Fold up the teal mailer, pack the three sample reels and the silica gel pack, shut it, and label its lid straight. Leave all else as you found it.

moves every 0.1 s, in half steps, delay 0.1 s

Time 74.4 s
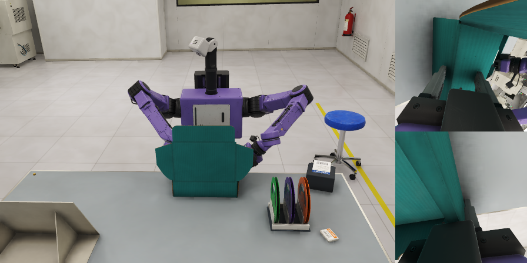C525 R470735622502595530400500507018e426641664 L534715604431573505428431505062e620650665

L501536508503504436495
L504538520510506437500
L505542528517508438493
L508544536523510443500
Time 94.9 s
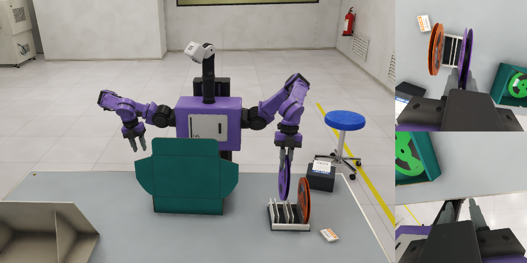C525 R429695618518598507402518511034e380657687 L577679551489597479401490508016e608630641

L380462613528512556500e542516531
L373476617528512556500e562544517
L367488615529512558500e575574497
L365496608528512556500e571588480
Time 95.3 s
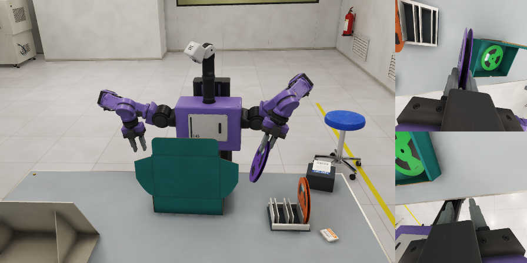C525 R429695618518598507402518511034e380657687 L558673568460591494409460510016e614631646

L360506587522510548500e544568472
L352516562517506539500e509534465
L348526534510502528500e474504456
L342534513506502521500
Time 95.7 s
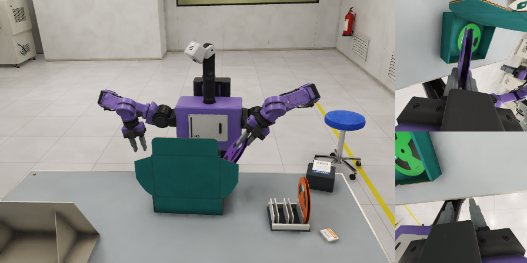C525 R429694618518598507402517511034e380657687 L535674581439579507422438509016e622642642

L343538500503500518500
L344540493503500518500
L346540490501498517500
L351540491501498517500
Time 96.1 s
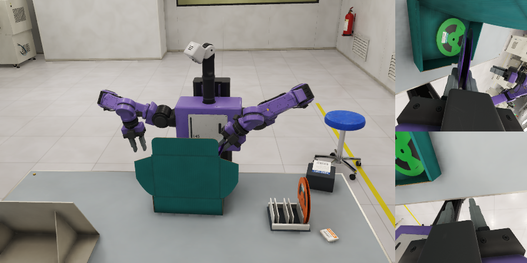C525 R429695618518598507402517511034e380657687 L510680581432572509428431508016e612639633

L361536492500498516500
L381532494501500514500
L418522497
hold
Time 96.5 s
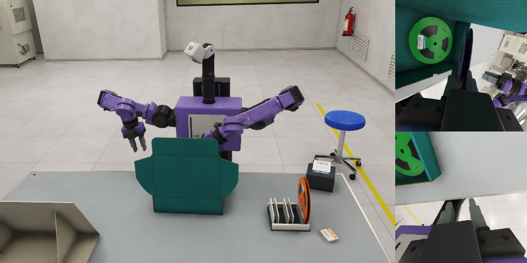C525 R429695618518598507402518511034e380657687 L489685580426567510433426507016e599638624

hold
hold
hold
hold
L496526499500500506500
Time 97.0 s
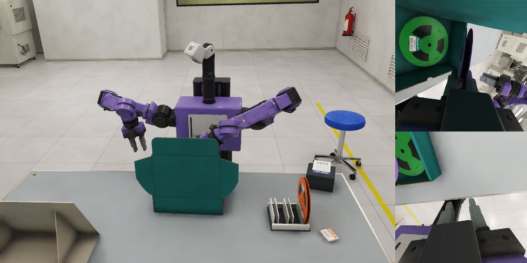C525 R429695618518598507402518511034e380657687 L486686580425566510435425507016e595639621

L494552498501500511500
L493574496501500514500
L493582496501498514500
L494580495501498514500
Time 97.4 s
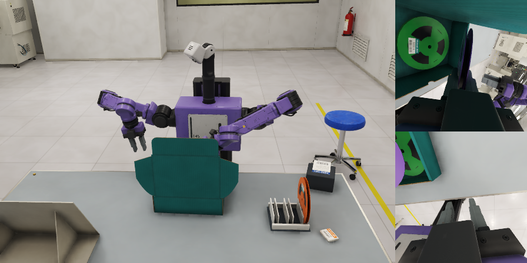C525 R429695618518598507402518511034e380657687 L485693580423563510438422507016e596643619

L497576497501498511500
L501568496501500508500
L505562497501500508500
L505554497
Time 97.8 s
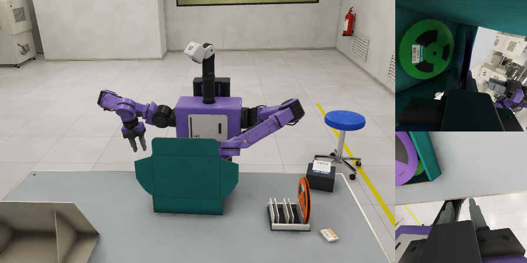C525 R429695618518598507402518511034e380657687 L484705579419557509443418506016e598651615

L507548498500500506510
L507534498500500500500
L507522498500500497527
L507512498499500489500
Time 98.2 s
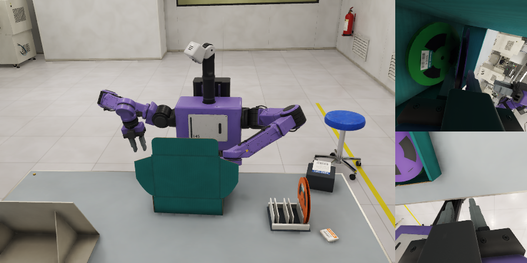C525 R429695618518598507402518511034e380657687 L485713578417555510446416506026e600657612

L508508499499500483523
L508512499498500475500
L510518501496500468519
L511528499496500462500
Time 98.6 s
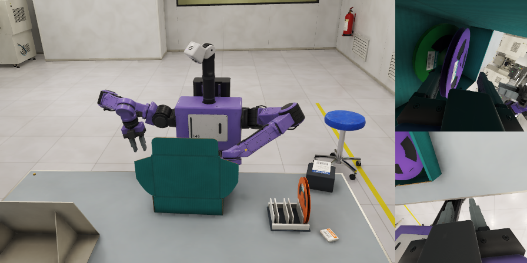C525 R429695618518598507402518511034e380657687 L486715578421561510439421506075e597653613

L514536499494500458500
L521546497494500455500
L530550497494500455500
L539538495494500458500
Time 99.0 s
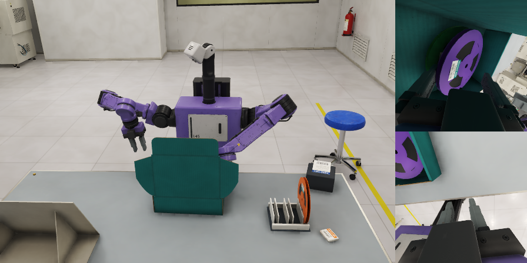C525 R429695618518598507402518511034e380657687 L488721578436577508424436508094e587644615

L545524494496500462500
L537510495497500473500e477476514
hold
hold
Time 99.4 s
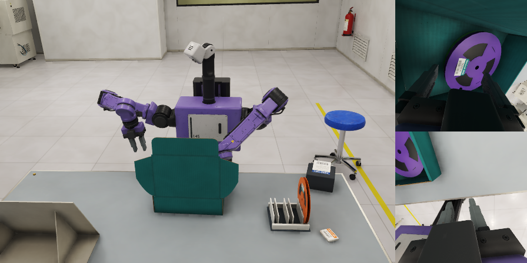C525 R429695618518598507402518511034e380657687 L494726577454589506412454509094e579638617

L503500500
hold
hold
L511448499
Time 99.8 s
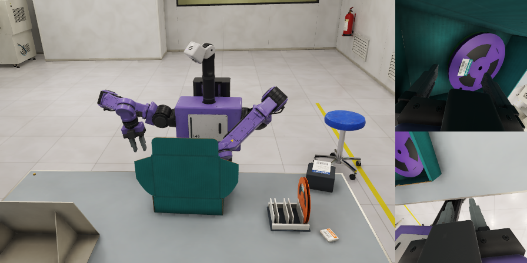C525 R429695618518598507402518511034e380657687 L495726577456590506411456509094e579637618

L524396497498500499500
L539352495495498493500
L551342494492498488460
L573350487489496482460
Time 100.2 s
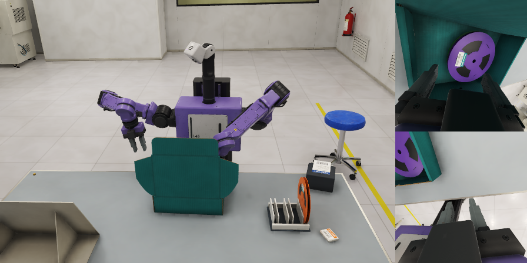C525 R429695618518598507402518511034e380657687 L499710576458591504410458510094e582632623

L596366478487496481460e543460567
L624394468487496481484
L648422462487496481500
L662448455487496481500
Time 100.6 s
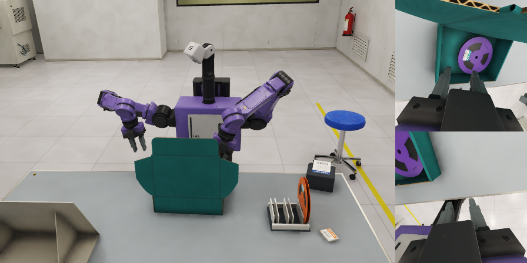C525 R429695618519598507402518511034e380657687 L515690573467594497406467510042e589625634

L668464454489496479500
L671478453489496479500e563510531
L674486453489496479500e563516526
L675490452489496479500e560520523
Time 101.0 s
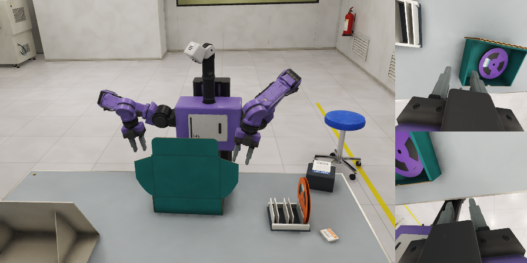C525 R429695618519598507402518511034e380657687 L541684565476597489403477510042e599624641

L677492450489496479500e554522521
L675494452489496479500e548522518
L675494452487494481500e545524516
L673494452487494481500e542526510
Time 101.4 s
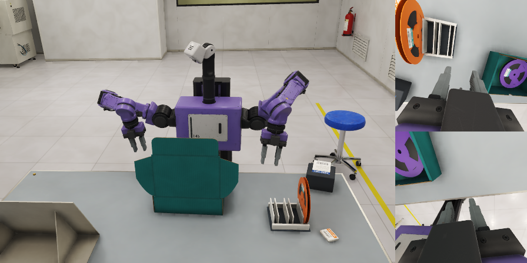C525 R429695618518598507402518511034e380657687 L568682557486598483401488509042e608628644

L666500454487496481500e537528503
L635524456490496484500e529528494
L598548461493498486500e523528486
L556546472497498492500
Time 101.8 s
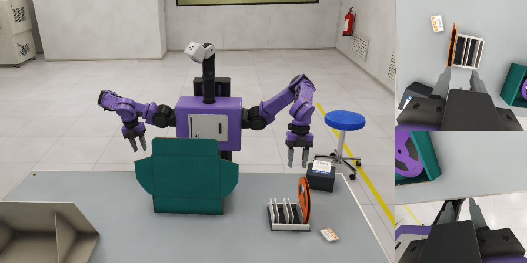C525 R429695618518598507402518511034e380657687 L593683550495597476400497508042e614632645

L527532484
hold
hold
hold
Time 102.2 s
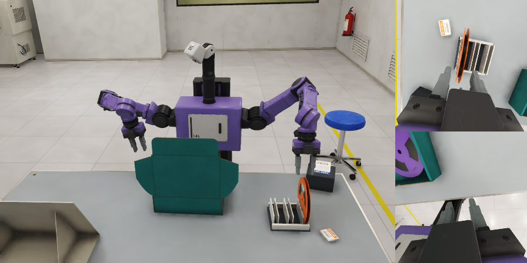C525 R429695618518598507402518511034e380657687 L598688547498597476400500507042e616635643

hold
L499532492
L499564483
L499586477
